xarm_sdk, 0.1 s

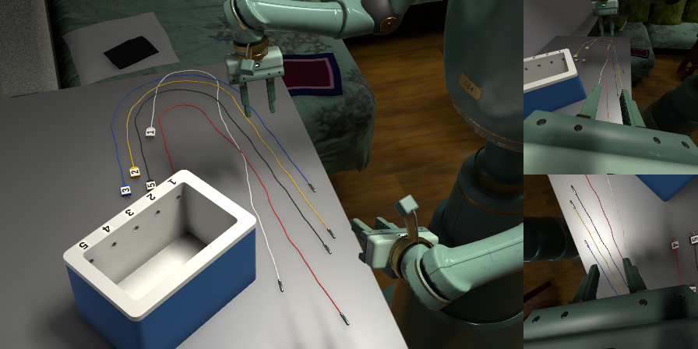R 439 -271 203, -2 25 -97, 96 -26 -8, 40. L 439 160 283, -3 -91 -42, -96 14 -23, 33. Camera 978 896 1302, -30 -64 -71, -91 42 0
right.set_servo_cartesian([438.6, -271.0, 203.4, -175.1, -13.4, 74.0])
right.set_gripper_position(309)
left.set_servo_cartesian([439.2, 159.7, 283.3, -151.6, -61.2, -123.8])
left.set_gripper_position(252)

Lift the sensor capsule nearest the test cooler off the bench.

right.set_servo_cartesian([451.0, -263.2, 181.4, -172.6, -21.5, 71.7])
left.set_servo_cartesian([463.2, 126.6, 278.4, -162.6, -54.8, -114.4])
left.set_gripper_position(237)
